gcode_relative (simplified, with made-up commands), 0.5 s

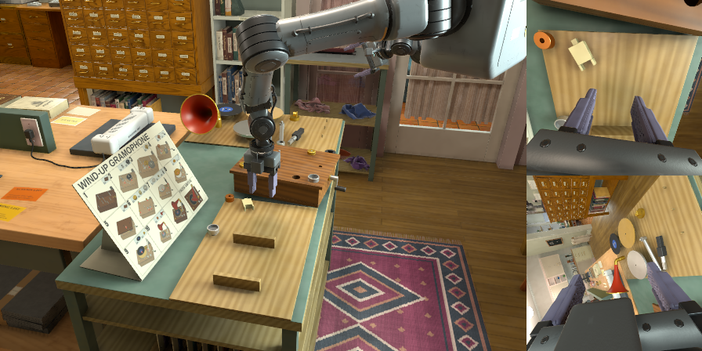R 505 -258 345, 88 -2 -47, -47 -7 -88, 94. L 399 352 108, 0 -1 -100, -94 -35 1, 52. Base. Camera -389 1195 798, 60 -64 -49, -73 -68 -1

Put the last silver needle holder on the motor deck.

T2 G91 G1 X32.9 Y97.2 Z-22.2 A-0.2 B0.3 C11.6 S51.7
